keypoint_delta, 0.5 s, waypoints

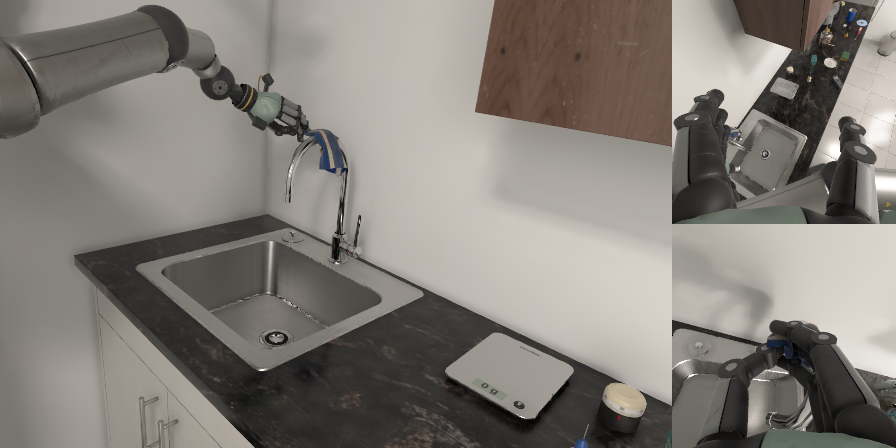R -69 208 1229, 79 45 41, 61 -59 -54, 0, tips 0 -5 141, 23 -6 144, 0 9 150, -23 -7 143. L -158 -169 915, 77 61 -21, -34 11 -94, 126, tips 0 76 145, 23 -74 147, 0 -74 147, -23 -74 147. Camera 1478, 3 34 94, 100 -8 0

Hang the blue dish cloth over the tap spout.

R499511501495504505496505504t500504499i500500500m500484493r500501500 L500500500500500501500500501
